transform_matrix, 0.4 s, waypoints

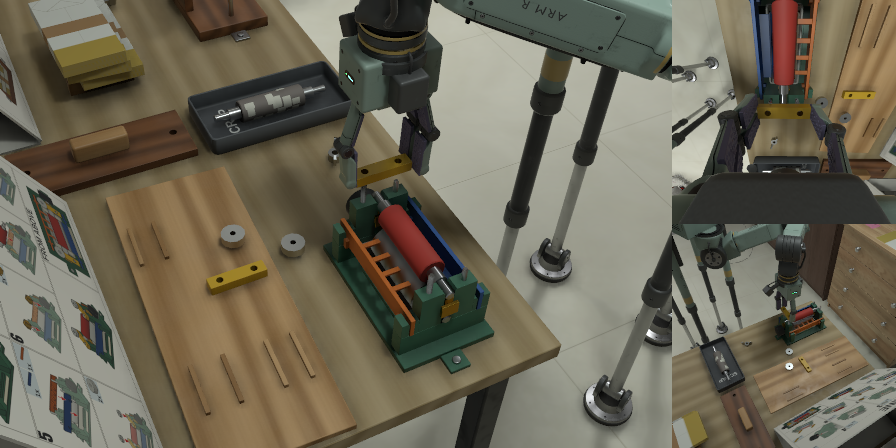R 673 -65 915, 0 0 -100, 92 -39 0, 65. Camera 1224 328 1514, -54 -44 -72, -65 76 2
matrix: 0.389 0.921 0.000 0.673 0.921 -0.389 0.002 -0.065 0.002 -0.001 -1.000 0.915; gripper: 0.065

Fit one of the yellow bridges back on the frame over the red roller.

matrix: 0.389 0.921 0.004 0.672 0.921 -0.389 0.014 -0.066 0.014 -0.002 -1.000 0.910; gripper: 0.057
